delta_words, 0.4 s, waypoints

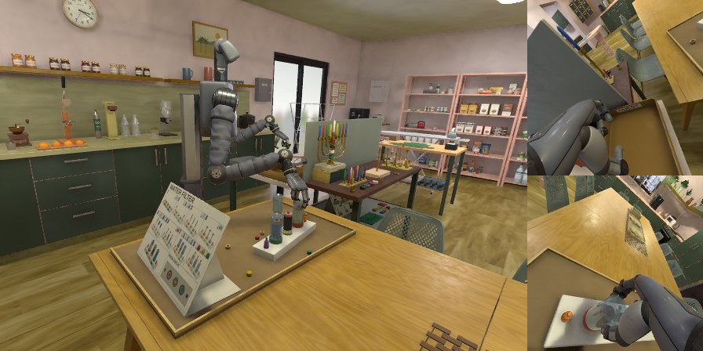R 171 447 1163, 0 100 0, 52 0 -86, 46, tips 16 15 124, 24 76 126, 6 76 126, -10 43 56, -22 42 51. L 137 343 1909, 0 100 0, -92 0 38, 28, tips 16 -17 107, 16 -77 108, 6 -44 74, -10 -41 66, -21 -39 59. Base. Camera 1361, 1 27 96, 100 -3 0

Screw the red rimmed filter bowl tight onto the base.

R right 0 cw 14 open 2t500498500i500502500m500502500r500499500l501500500 L near 1 tipaway 0 close 1t500499500i500501500m500500500r500500499l500500500 B500500500
